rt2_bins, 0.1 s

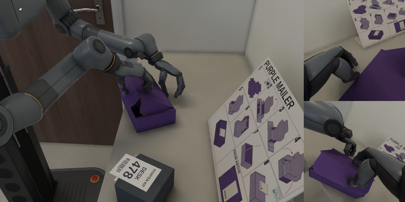R 406 -9 912, 9 17 -98, 95 27 14, 51, tips 16 12 123, 27 80 125, 6 80 125, -16 80 121. L 539 61 829, -1 -40 -92, -98 18 -7, 20, tips 17 -29 124, 25 -65 125, 6 -65 125, -14 -66 121. Base. Camera 445 -753 1394, 2 81 -59, 100 -4 -2

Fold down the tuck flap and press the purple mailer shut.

0 130 128 126 126 130 128 124 128 128 128 128 128 128 128 128 128 128 128 128 128 128 128 128 128 128 201 128 128 128 128 128 128 128 128 128 128 128 128 128 128 128
